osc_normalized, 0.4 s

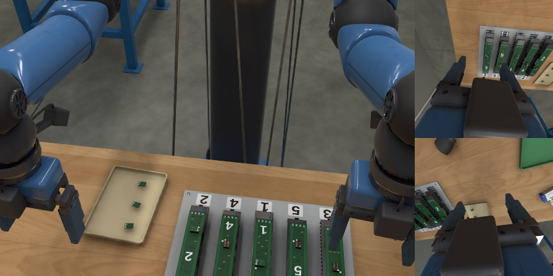R 613 -177 991, 0 0 -100, 0 -100 0, 94. L 579 262 1025, 0 0 -100, -5 -100 0, 79. Camera 931 128 1519, -70 -15 -70, -20 98 -1

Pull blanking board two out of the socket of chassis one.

[0.000, -0.001, 0.000, 0.000, 0.000, 0.000, -1.00, -0.015, -0.166, -0.092, 0.001, 0.003, -0.391, -0.37]
